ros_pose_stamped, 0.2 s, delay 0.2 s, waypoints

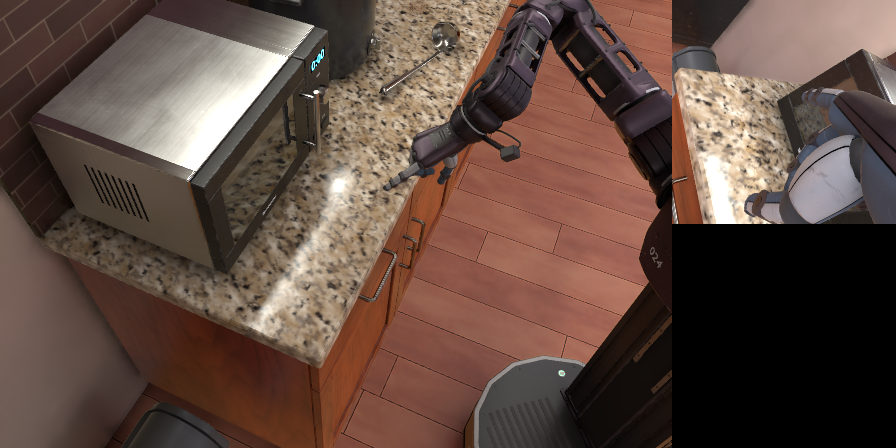R 435 -259 1182, 0 -12 -99, 100 1 0, 46, tips 17 16 105, 22 116 86, 4 32 88, -9 30 86, -19 39 87. Camera 749 381 1976, -14 -59 -80, -97 24 0
pose: {position: {x: 0.4345, y: -0.2590, z: 1.1819}, orientation: {x: 0.703, y: 0.709, z: -0.040, w: 0.043}}
gripper: {position: 0.0458}
thumb: {thumb_x: 0.0170, thumb_y: 0.0156, thumb_z: 0.1051}
index: {index_x: 0.0215, index_y: 0.1163, index_z: 0.0865}
middle: {middle_x: 0.0044, middle_y: 0.0318, middle_z: 0.0884}
ring: {ring_x: -0.0086, ring_y: 0.0299, ring_z: 0.0856}
little: {little_x: -0.0194, little_y: 0.0391, little_z: 0.0866}

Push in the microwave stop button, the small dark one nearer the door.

pose: {position: {x: 0.4304, y: -0.3610, z: 1.1419}, orientation: {x: 0.701, y: 0.707, z: -0.064, w: 0.065}}
gripper: {position: 0.0464}
thumb: {thumb_x: 0.0170, thumb_y: 0.0155, thumb_z: 0.1051}
index: {index_x: 0.0213, index_y: 0.1169, index_z: 0.0858}
middle: {middle_x: 0.0043, middle_y: 0.0318, middle_z: 0.0888}
ring: {ring_x: -0.0081, ring_y: 0.0302, ring_z: 0.0863}
little: {little_x: -0.0192, little_y: 0.0389, little_z: 0.0866}
